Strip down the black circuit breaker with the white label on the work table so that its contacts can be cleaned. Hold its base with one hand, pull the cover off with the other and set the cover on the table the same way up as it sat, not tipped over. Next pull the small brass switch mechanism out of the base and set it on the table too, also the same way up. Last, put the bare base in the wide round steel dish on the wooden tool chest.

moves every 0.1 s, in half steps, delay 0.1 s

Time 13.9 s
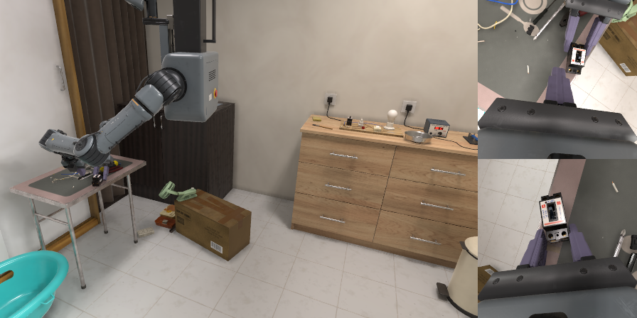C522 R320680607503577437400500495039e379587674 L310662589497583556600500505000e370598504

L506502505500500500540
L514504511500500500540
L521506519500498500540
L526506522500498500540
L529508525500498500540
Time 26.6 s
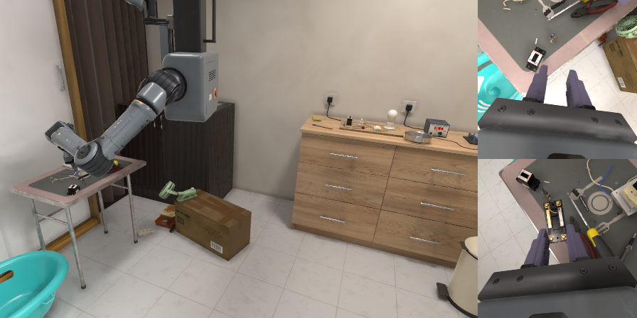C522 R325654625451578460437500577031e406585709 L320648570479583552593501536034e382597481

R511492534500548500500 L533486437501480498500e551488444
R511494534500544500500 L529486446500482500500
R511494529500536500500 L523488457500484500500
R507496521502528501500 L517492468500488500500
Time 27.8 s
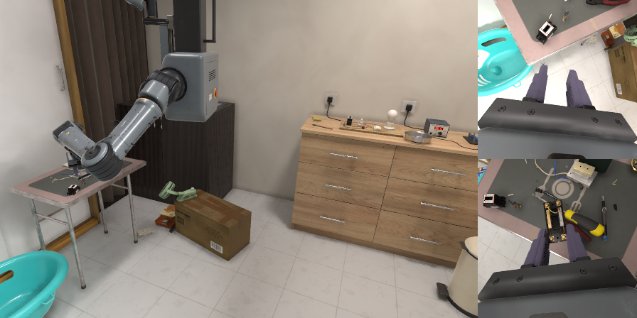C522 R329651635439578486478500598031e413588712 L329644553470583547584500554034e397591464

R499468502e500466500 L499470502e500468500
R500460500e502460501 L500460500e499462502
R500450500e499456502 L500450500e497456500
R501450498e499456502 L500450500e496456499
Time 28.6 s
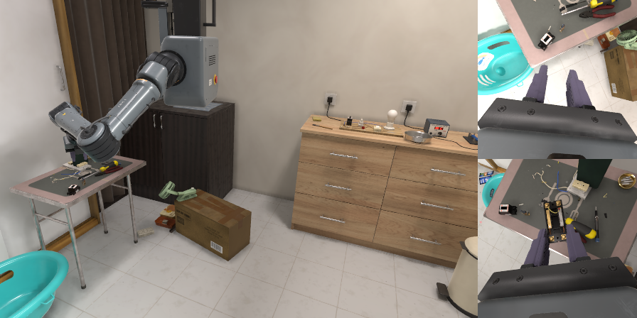C522 R328633635438578486478500598031e412572712 L329626553470583547584500554034e397576464

R500460500e502460501 L500460500e500460500
R500460500e502460501 L500460500e500460500
R500462500e502460501 L500462500e500460500
R500462500e500460500 L500462500e500460500
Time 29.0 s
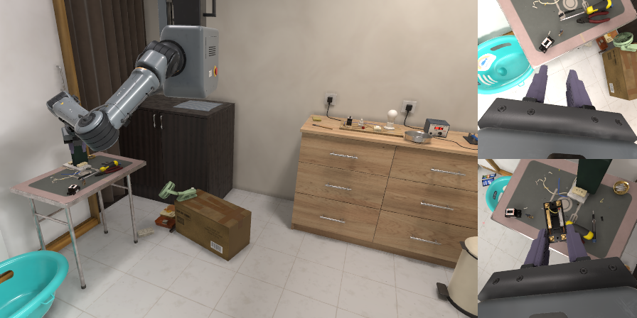C522 R328624635438578486478500598031e412563712 L329617553470583547584500554034e397567464

R500460500e500460500 L500460500e500460500
R500458500e500458500 L500460500e499460502
R500460500e502458501 L500460500e499460502
R500460500e502460501 L500460500e500460500
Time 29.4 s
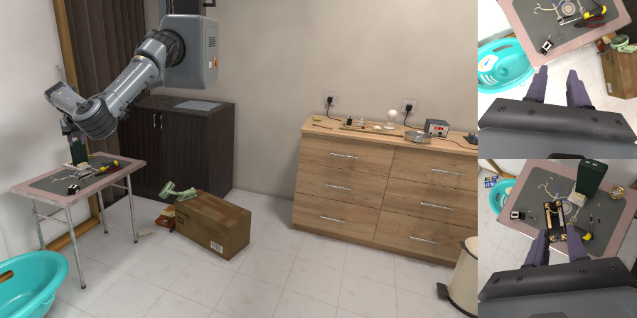C522 R328615635438578486478500598031e412554712 L329608553470583547584500554034e397558464

R500462500e502460501 L500460500e500460500
R500460500e500460500 L500460500e500460500
R500460500e500460500 L500460500e500460500
R500464500e502462501 L500466500e500462500
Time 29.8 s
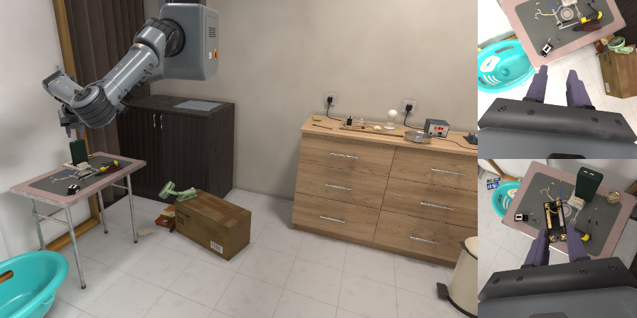C522 R328607635438578486478500598031e412545712 L329599553470583547584500554034e397549464

R500472500e503464500 L500474500e503466502
R500484500e503476500 L500484500e503478502
Le502490501
hold
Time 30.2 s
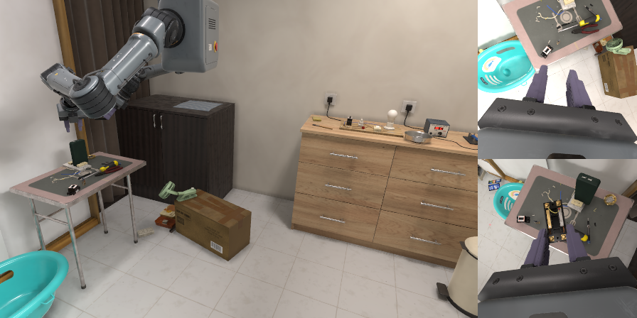C522 R328602635439578486478500598031e413538712 L329594553470583547584500554034e397542464

hold
hold
hold
B498499497
B492496491
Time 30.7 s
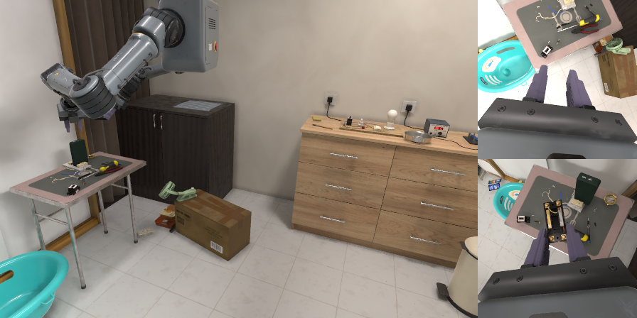C522 R328602635438578486478500598031e413538712 L329594553470583547584500554034e397542464

B484491482
B477487473
L505502504 B470484465
B464481458
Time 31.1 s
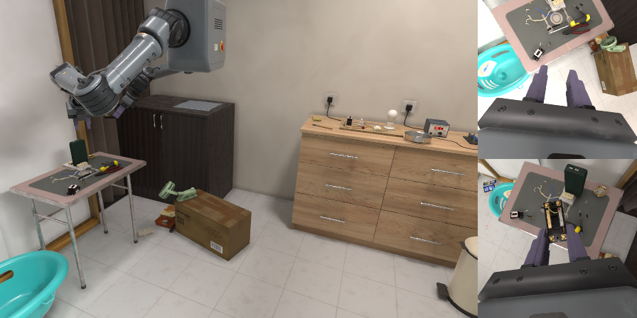C522 R340602646438578490485500599031e426538716 L335594564473583549588500548034e398542469

B458478451
B452476445
B448474440
B444473435
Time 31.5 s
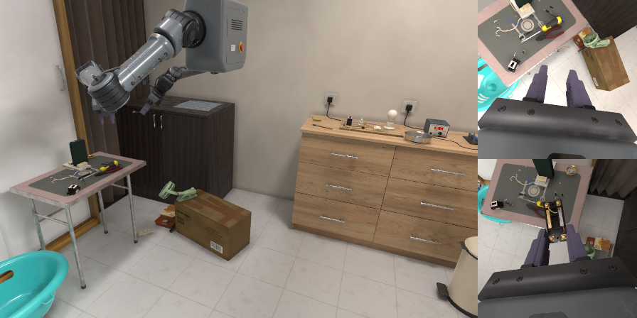C522 R371602669437578500500500600031e464538724 L354594589481583553594500534034e401542485

B441471432
B439470429
B438470428
B437470428
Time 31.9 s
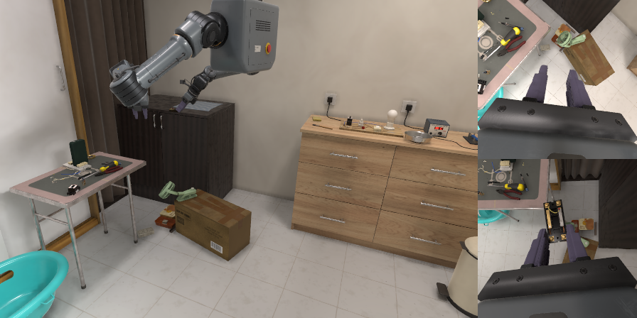C522 R419602692438578513521500598031e520538726 L385594618493583556599500513034e409542505

B438470429
B440471431
B443472434
B446474438
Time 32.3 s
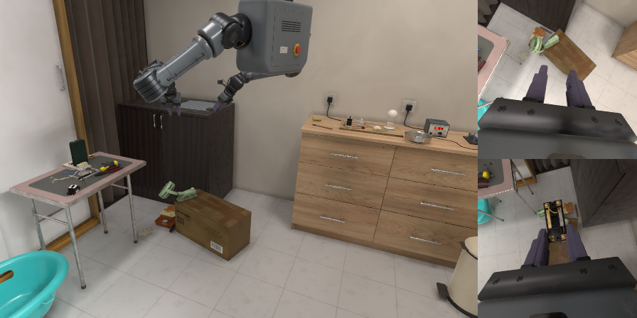C522 R472602704443578526542500591031e578538716 L423594639505583556600500492034e421542524

B450475442
B456477448
B462480455
B467483462
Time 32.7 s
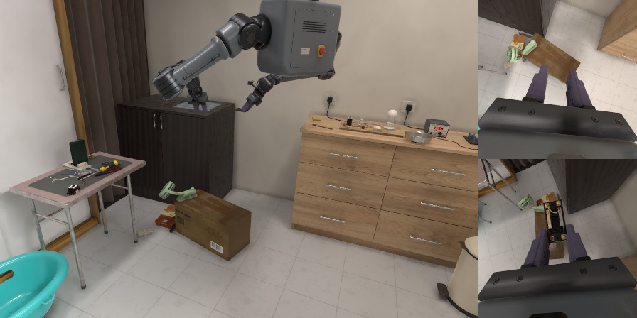C522 R515602706448578536557500582031e623538698 L455594650514583554597500475034e434542537

B474486469
B481490477
B489494486
B495497494
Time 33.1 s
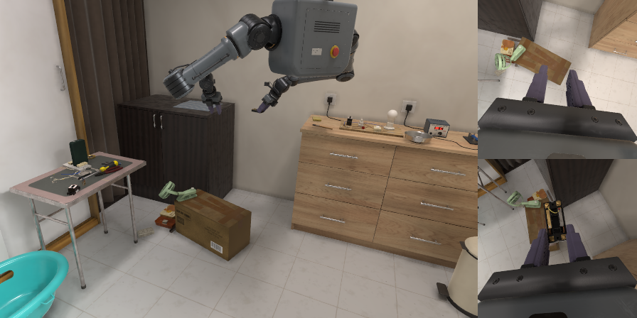C522 R536602703451578540564500577031e646538685 L472594653519583553594500467034e442542544

B499495495
B499489489
B497480480
B494472470
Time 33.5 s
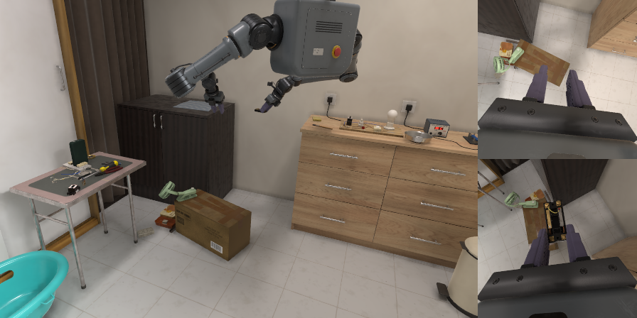C522 R541602705452578541566500575031e652538683 L476594656520583552593500464034e445542547

B493464462
B491458455
B490452449
B489446443
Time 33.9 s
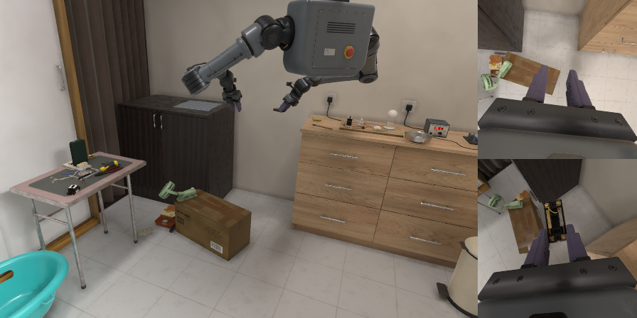C522 R574602713458578547575500567031e678538678 L503594673526583549588500453034e457542566

B487441439
B486438434
B485435431
B485433429
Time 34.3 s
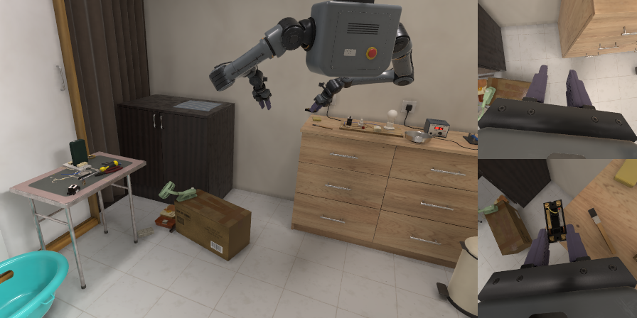C522 R634602717469578555587500549031e731538658 L555594693537583542576500434034e490542602

B485432428
B485433428
B484434429
B485435430
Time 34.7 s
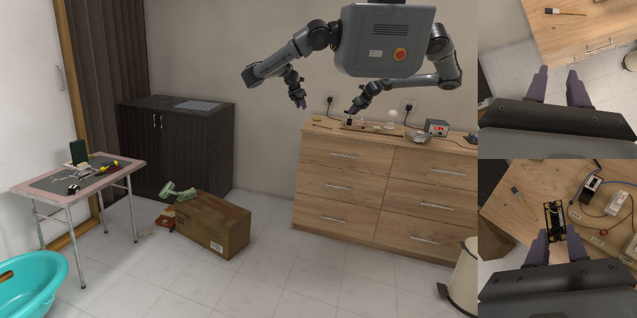C522 R692602708482578560596500528031e774538629 L611594702545583533559500419034e526542627

B486438434
B487442438
B489447444
B491453449
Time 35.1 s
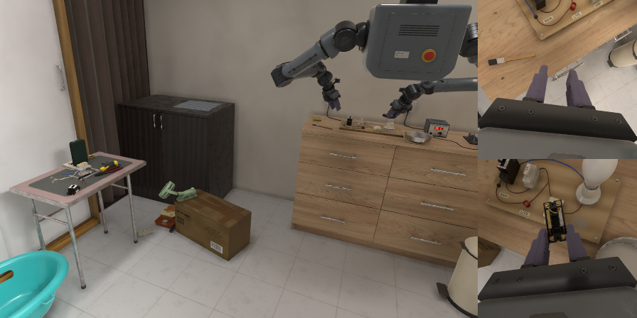C522 R736602692493578563599500512031e800538604 L655594700550583525545500411034e554542639

B492459456
B493465463
B495472471
B496480479
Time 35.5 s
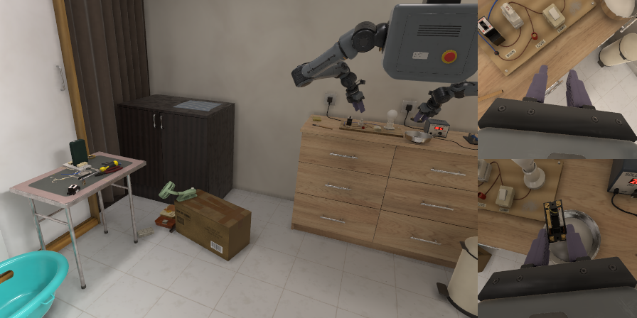C522 R766602675501578563600500499031e819538577 L687594693553583518533500406034e581542647

B498489488
hold
hold
hold
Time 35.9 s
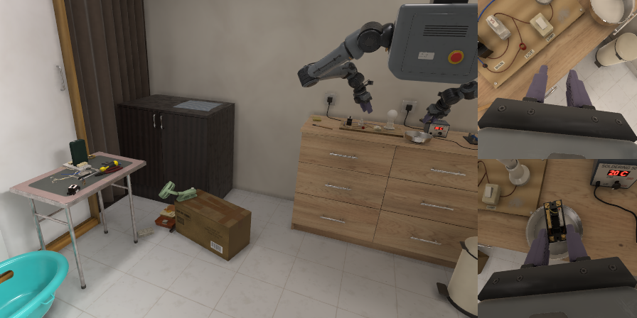C522 R772602671503578563600500496031e824538569 L693594691553583517530500405034e589542648

hold
hold
hold
hold
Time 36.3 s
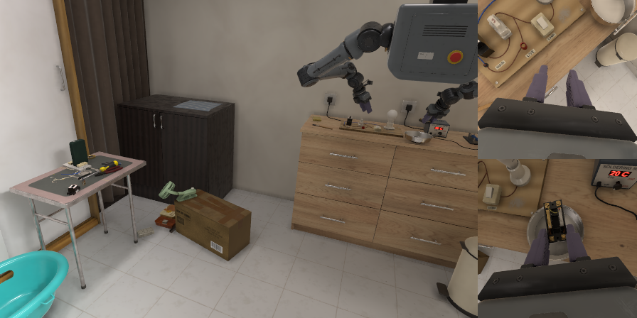C522 R772602671503578563600500496031e824538569 L693594691553583517530500405034e589542648

R494516505
R488536509
R483554512
R484564511
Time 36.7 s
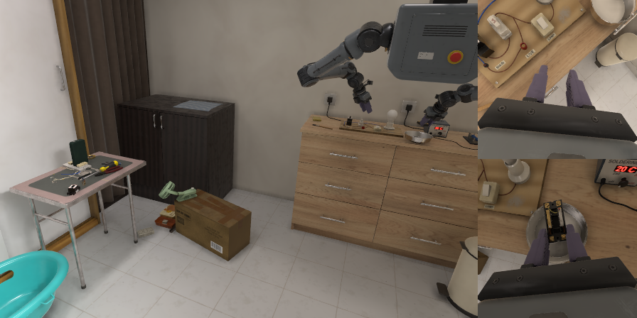C522 R771607672503578563600500496031e823539570 L693594691553583517530500405034e589542648

R489566507
R495560504
R499550502
R500540500
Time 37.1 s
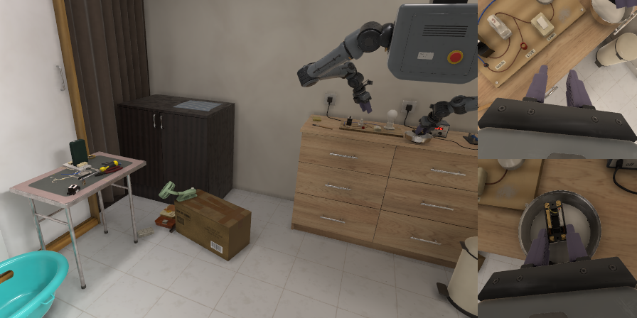C522 R769621673503578563600500496031e819545572 L693594691553583517530500405034e589542648

R500530497
R500522497
hold
hold
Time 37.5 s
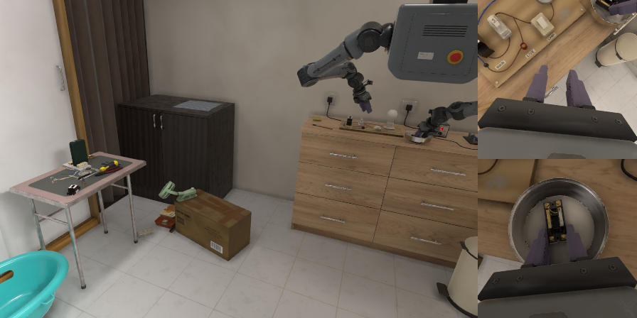C522 R769627673503578563600500496031e817547573 L693594691553583517530500405034e589542648

hold
R500500500500500500511
hold
hold
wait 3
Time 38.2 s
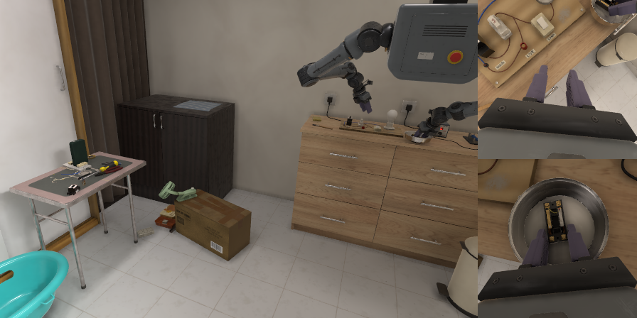C522 R769627673503578563600500496042e817547573 L693594691553583517530500405034e589542648

R500490500
R501470498
R501448493
R499428484
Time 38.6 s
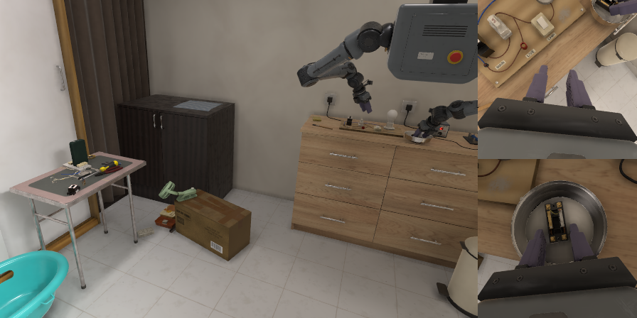C522 R769624673503578563600500496042e818546572 L693594691553583517530500405034e589542648

R497420468
R498422448
R497430432
R495438428
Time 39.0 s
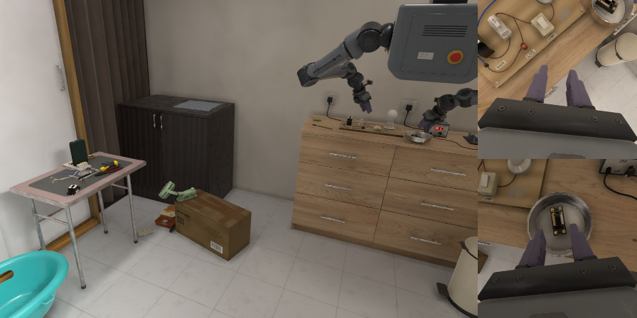C522 R768607666503577563600500496042e824540567 L693594691554583517530500405034e589542648

R496450436
R497462452
R498476470
R499490489
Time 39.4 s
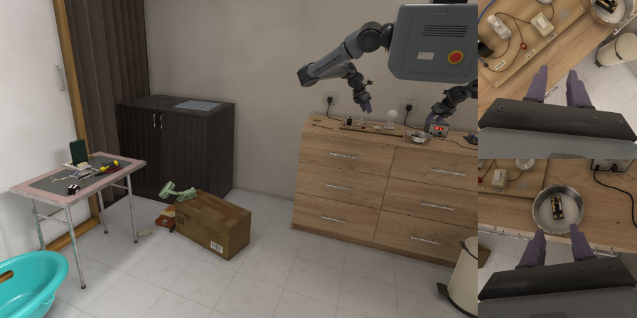C522 R768596652503577563600500496042e829533558 L693594691554583517530500405034e589542648

hold
hold
hold
hold
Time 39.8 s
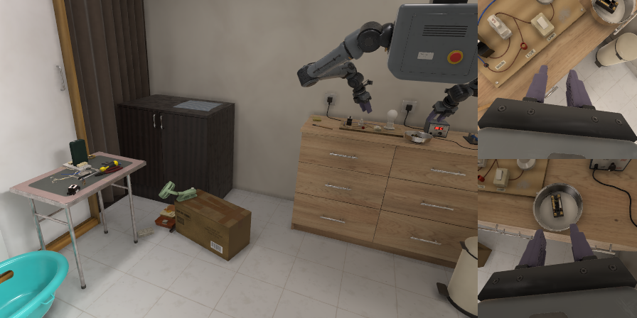C522 R768594651503578563600500496042e829533557 L693594691553583517530500405034e589542648

hold
hold
hold
hold
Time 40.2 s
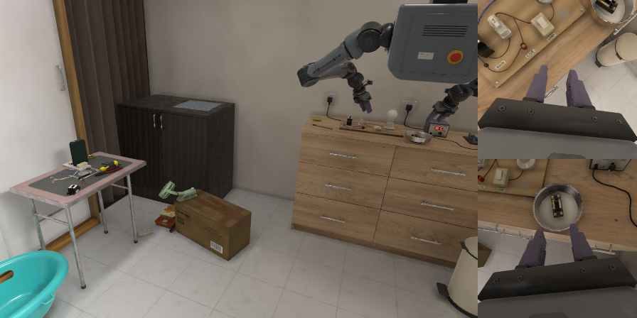C522 R768595651503578563600500496042e829533557 L693594691553583517530500405034e589542648

hold
hold
hold
hold
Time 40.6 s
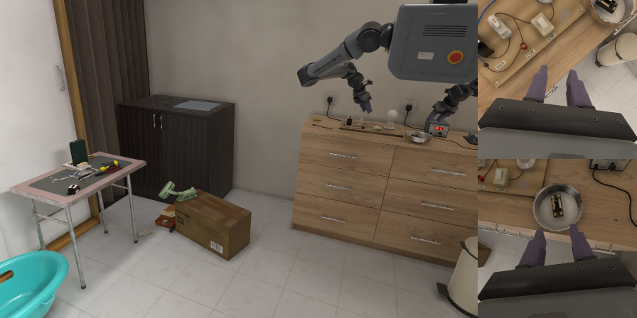C522 R768595651503578563600500496042e829533557 L693594691553583517530500405034e589542648

done
